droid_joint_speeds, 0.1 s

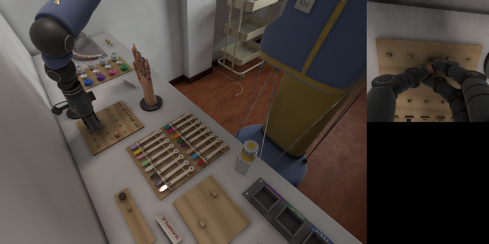R joints 106 28 -127 79 -64 17 -136, 919 -268 814, 2 -3 -100, 11 -99 3, 0, tips 0 -10 174, 15 18 178, -15 -1 173. Torso joints 615. Base. Camera 853 332 1365, -32 -58 -75, -85 53 -5

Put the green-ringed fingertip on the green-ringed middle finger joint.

[0.05, 0.01, 0.01, 0.02, -0.04, 0.02, 0.00, 1.00, 0.000, 0.000, 0.000, 0.000, 0.000, 0.000, 0.000, 0.000, 0.000, 0.001, 0.000, 0.000, 0.00]
